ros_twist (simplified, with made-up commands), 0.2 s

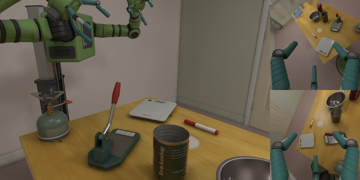R 295 -409 373, 75 -1 -66, -3 -100 -2, 102. L 425 -4 442, 34 -72 -60, -89 -46 5, 102. Camera 454 -995 362, -8 95 -30, 100 7 -2

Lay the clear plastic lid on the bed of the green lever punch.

right_twist: {linear: {x: 0.000, y: 0.000, z: 0.000}, angular: {x: 0.00, y: 0.00, z: 0.00}}
right_gripper: {position: 0.102}
left_twist: {linear: {x: 0.000, y: 0.000, z: 0.000}, angular: {x: 0.00, y: 0.00, z: 0.00}}
left_gripper: {position: 0.102}
